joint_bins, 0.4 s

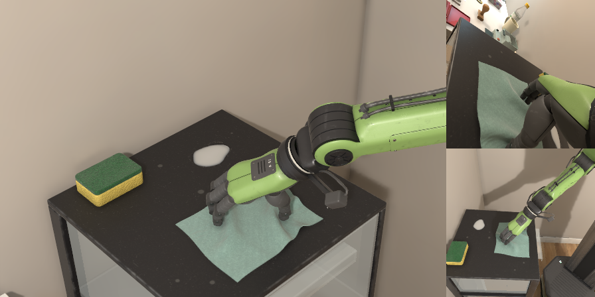R joints -13 21 90 -38 1, 413 -346 13, 5 -34 -94, 100 8 3, 84, tips 12 -4 124, 20 97 124, 4 93 125, -12 93 122. Torso joints 938. Camera 404 523 768, 5 -81 -58, -100 -4 -2

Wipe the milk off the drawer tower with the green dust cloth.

128 128 129 127 128 125 128 137 128 128 118 128 128 115 128 128 115 128 128
